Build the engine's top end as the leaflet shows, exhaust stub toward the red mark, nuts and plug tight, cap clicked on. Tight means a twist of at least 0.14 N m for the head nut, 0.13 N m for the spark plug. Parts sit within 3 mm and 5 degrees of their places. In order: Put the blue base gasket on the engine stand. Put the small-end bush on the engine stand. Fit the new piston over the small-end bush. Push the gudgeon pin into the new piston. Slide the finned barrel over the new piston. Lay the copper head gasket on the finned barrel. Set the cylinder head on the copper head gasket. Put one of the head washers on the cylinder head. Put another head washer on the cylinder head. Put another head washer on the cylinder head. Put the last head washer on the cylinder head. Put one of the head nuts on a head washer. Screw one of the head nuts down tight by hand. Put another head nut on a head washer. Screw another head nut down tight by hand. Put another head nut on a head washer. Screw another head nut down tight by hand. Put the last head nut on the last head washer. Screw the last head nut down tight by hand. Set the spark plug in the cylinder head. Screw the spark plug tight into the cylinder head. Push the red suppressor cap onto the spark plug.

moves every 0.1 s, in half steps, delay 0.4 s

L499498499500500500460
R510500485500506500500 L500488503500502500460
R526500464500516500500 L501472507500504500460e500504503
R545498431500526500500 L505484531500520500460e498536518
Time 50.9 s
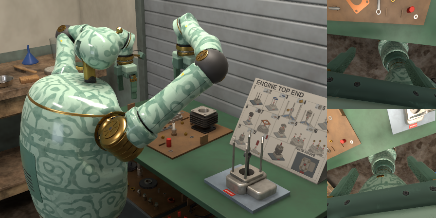C521 R517622597500600499550499413110e529579527 L459644657500600500550500413110e397591692

R559498406500536500500 L512518569500540500460e495568530
R562500389500540500500 L516550599500556500489
R554500383500542500500 L517560609500562500500
R540498394499536499500 L515562611501566499500
R525498417497526500500 L514562612501566499500
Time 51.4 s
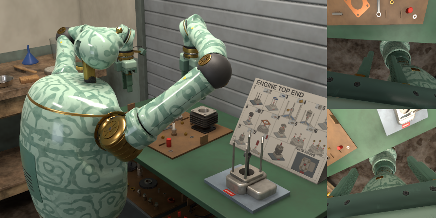C521 R525622584500600499534500406110e530581513 L461643664501600500537499407025e396598695

R515498449497516500500 L513566613503568500500
L510568613503570500500
L510568610503570497500
L507570610503572497500
L504572610503574497500
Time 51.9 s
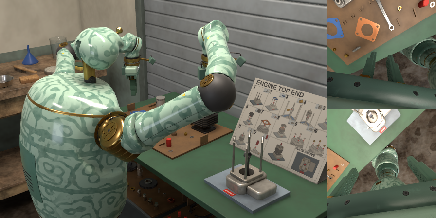C521 R535622561499600500507500400110e528586492 L464661695499600499474499404024e393614699

L503572606503574497500e518520505
L501572605503574497500
L500572606503576497500
L499568588504564499500
L498560558504544499500
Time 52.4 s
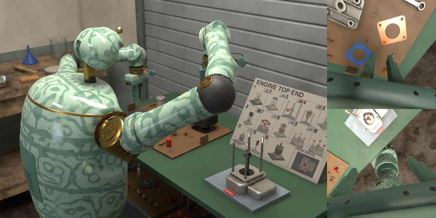C521 R535622561500600499507499400110e528586492 L465677720500600498425499434024e396621701

L498540530504524499500
L498518513503510497500
hold
hold
L500500500
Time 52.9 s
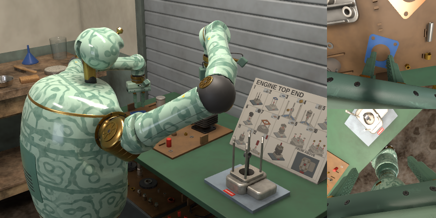C521 R535622561500600499507499400110e528586492 L464693739499600499403499475024e404627702

L499502501
L497504503
L496506504
L494508506501502501500
L496508504
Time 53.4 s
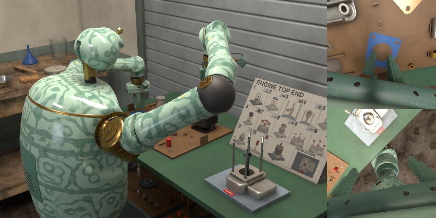C521 R535622561500600499507499400110e528586492 L464694740500600500403500476024e404628702

L499508501
L499510499
L499510499
L499510499
L500510500
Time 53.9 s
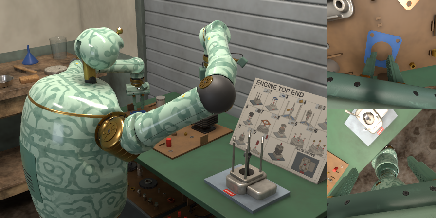C521 R535622561500600499507499400110e528586492 L463696741499600500403499477024e404628702

L500510500
L500508500
L500508500
L499510499
L499510499
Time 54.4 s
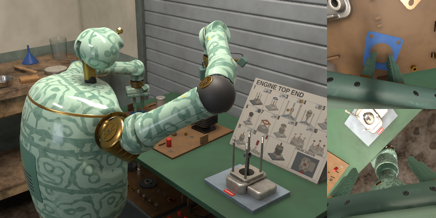C521 R535622561500600499507499400110e528586492 L463699741499600500403499477024e405629702

L500510500
L500510500
L500510500
L499506499
L499498499
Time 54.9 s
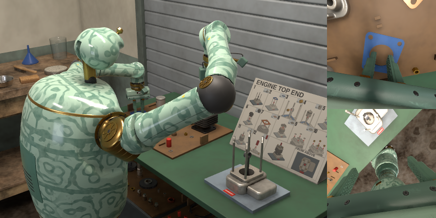C521 R535622561500600499507499400110e528586492 L463702741499600500403499477024e405630702

hold
hold
hold
hold
L500500500
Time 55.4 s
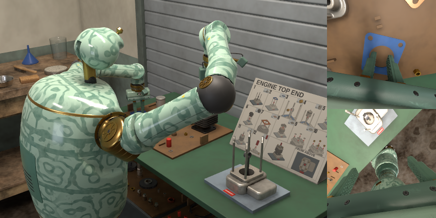C521 R535622561500600499507499400110e528586492 L463703741499600500403499477024e405631702

L500500500500500500505
hold
hold
hold
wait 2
L500498500501500499503
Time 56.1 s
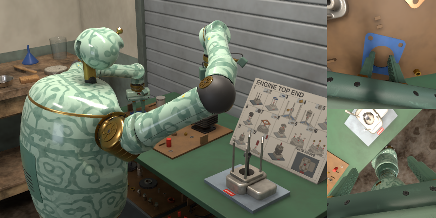C521 R535622561500600499507499400110e528586492 L463703741499600500403499477029e405631702

hold
hold
hold
L499490499
L499478499
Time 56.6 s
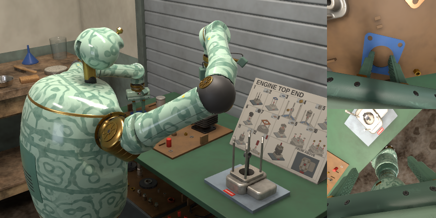C521 R535622561500600499507499400110e528586492 L463702741500600501403500477032e405631702

L500472500
L500474500
hold
hold
L499498501
hold
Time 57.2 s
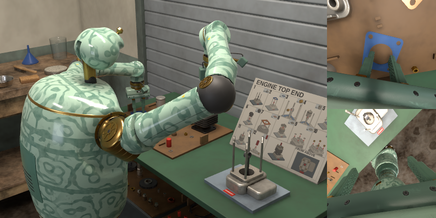C521 R535622561500600499507499400110e528586492 L463698741500600501403500477032e404629702

L499496499500500500492
L499490499
L499484499
L500492500497500500500
L499504499
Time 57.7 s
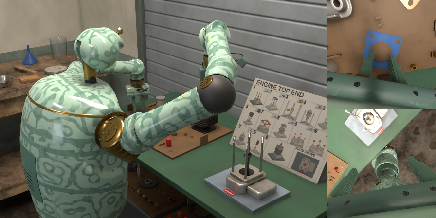C521 R535622561500600499507499400110e528586492 L463697741500600501403500477030e404629702

L499508499
L499504499500498500500
hold
hold
hold
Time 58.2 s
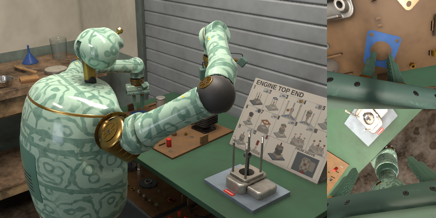C521 R535622561500600499507499400110e528586492 L463696741500600500403500477024e404629702

L500502500
L501504501500502500500
L503506500
L503508500
L500508500
L499508499
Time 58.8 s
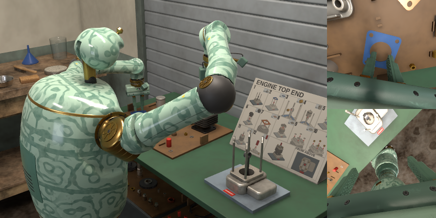C521 R535622561500600499507499400110e528586492 L463697741500600500403500476024e404629702

L499508499501500499500
L499510499
L500508500
L500508500
L500508500
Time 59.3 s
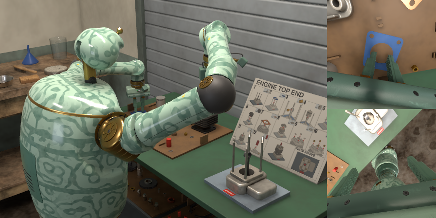C521 R535622561500600499507499400110e528586492 L464699741500600500403500477024e405630702

L499508499
L499508499
L500508500
L500506500
L500500500
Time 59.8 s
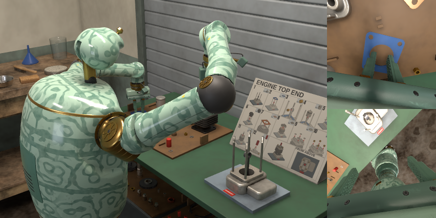C521 R535622561500600499507499400110e528586492 L464702741500600500403500477024e405631702

hold
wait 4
L500500500500500500506
hold
hold
hold
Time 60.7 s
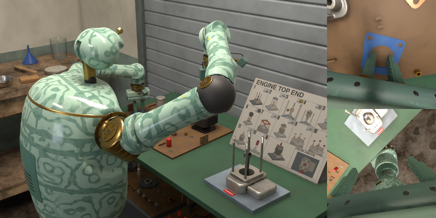C521 R535622561500600499507499400110e528586492 L464703741500600500403500477024e405631702

L499498499500500500503
hold
hold
L500500500
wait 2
L500488500
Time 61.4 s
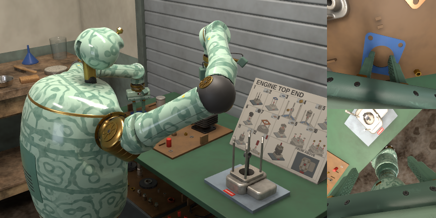C521 R535622561500600499507499400110e528586492 L464702741500600500403500477031e405631702

L500476500
L499470499
L497474500
L500484500
hold
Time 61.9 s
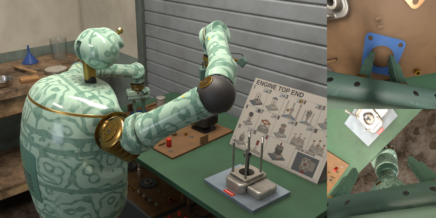C521 R535622561500600499507499400110e528586492 L464700741500600500403500477031e405631702

hold
hold
L500474494500502500500
L506450483500504500500
L525440448500510500500
L542444412500516500500
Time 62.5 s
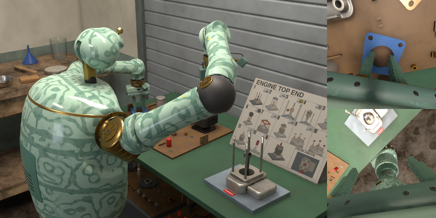C521 R535622561500600499507499400110e528586492 L464697741500600500403500477031e404630702

L554446389500522500500
L557448381500524500500
L557450381497522500500e535472499
L557448381497522500500
L558448382499522501500
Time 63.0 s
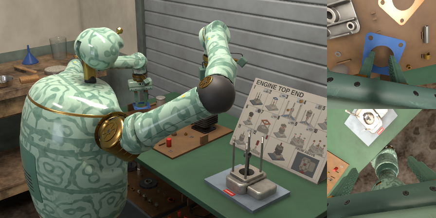C521 R535622561500600499507499400110e528586492 L472684725500600501401501487031e403625702

L558450382499524501500
L557450381499524501500
L557448381499524499500
L555448382499522499500
L555448382499522501500e585452464
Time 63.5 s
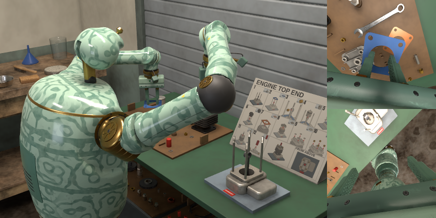C521 R535622561500600499507499400110e528586492 L487671696500600501400500507031e415618701

L557450383499522501500e587450457
L558450382499522499500
L557448383499522499500
L554450389499522499500
L545458406499518499500
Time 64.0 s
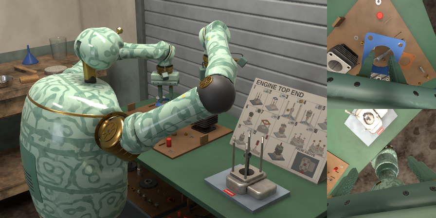C521 R535622561500600499507499400110e528586492 L501659669500600500403500525031e436607693

L534470428499514499500
L518484461
hold
L500498500
hold
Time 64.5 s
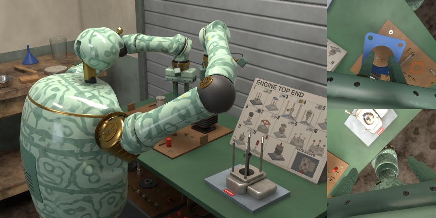C521 R535622561500600499507499400110e528586492 L515647641500600500409500542031e455599678

hold
B500500499
B501499492
B502496479
B504493464
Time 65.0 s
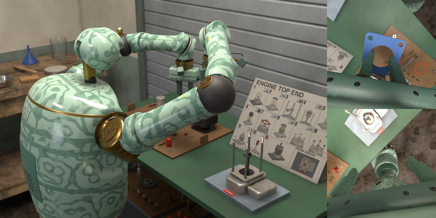C521 R535622561500600499507499400110e528586492 L517646638501600499410501544031e456598677

B505491450
B506489439
B506487430
B507486425
B507486424
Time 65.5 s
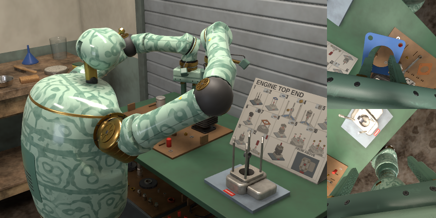C521 R537622551500600499499499400110e523586480 L524646630501600499414501551031e469598672

B506487428
B506488432
B506489442
B505491455
B503494469
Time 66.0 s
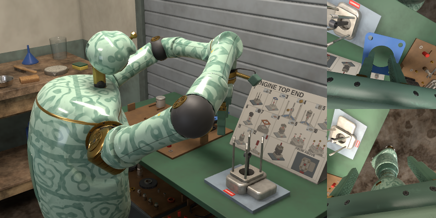C521 R536622514499600499471499404110e505586451 L546646593500600499431501573031e502598650

B501498485
hold
hold
hold
hold
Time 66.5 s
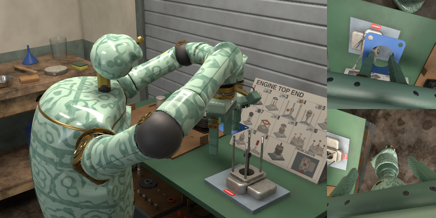C521 R532622495499600500458499409110e492586438 L553646572500600499442501582031e518598635

hold
hold
hold
hold
L518506499
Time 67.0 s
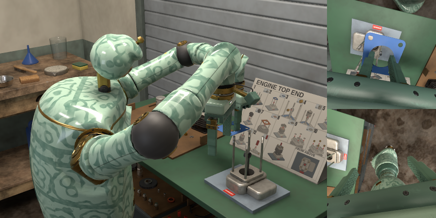C521 R532622495499600499458499409110e492586438 L553646572500600499442501582031e518598635

L538512499
L551518501
L552520499501500499500
L545522498
L533520499
